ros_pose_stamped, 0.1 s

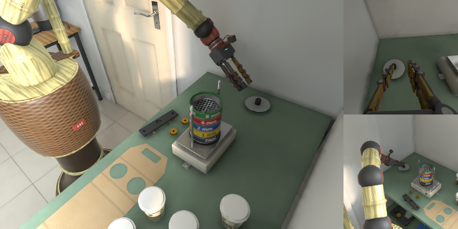R 704 498 117, 77 -11 -63, -13 -99 2, 42. Base. Camera 943 -265 675, -47 56 -69, 81 59 -7
pose: {position: {x: 0.7044, y: 0.4978, z: 0.1168}, orientation: {x: 0.900, y: -0.057, z: 0.431, w: 0.036}}
gripper: {position: 0.0416}
base: {forward: 0.0000, left: 0.0000, turn_left: 0.000}

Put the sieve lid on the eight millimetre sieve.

pose: {position: {x: 0.7152, y: 0.5230, z: 0.1004}, orientation: {x: 0.899, y: -0.054, z: 0.434, w: 0.030}}
base: {forward: 0.0000, left: 0.0001, turn_left: 0.000}
